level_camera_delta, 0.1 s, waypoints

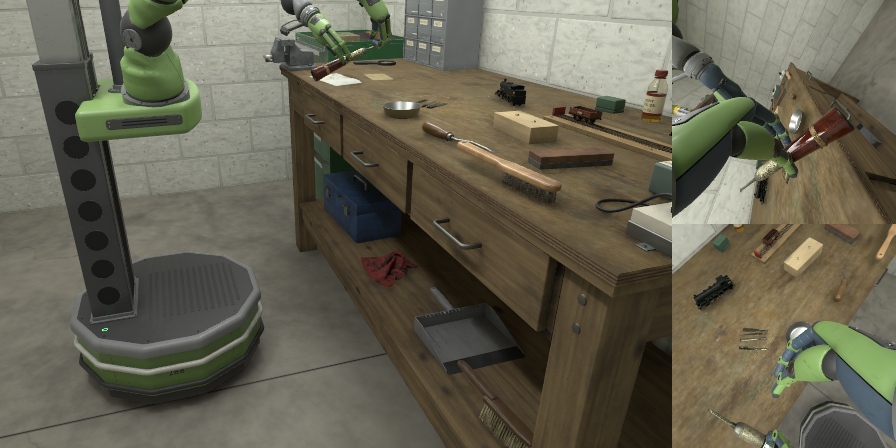R 105 134 1543, 3 76 65, 55 53 -64, 10, tips 15 29 146, 23 54 144, 6 54 143. L 18 206 1642, 60 80 -7, -23 26 94, 23, tips 15 -24 147, 23 -62 144, 6 -62 144. Camera 1230, -1 41 91, 100 1 0

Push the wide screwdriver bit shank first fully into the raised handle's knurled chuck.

R527495533500500500499t500499500i500500500m500500500 L531508514499490500486t501477499i498517493m500509496
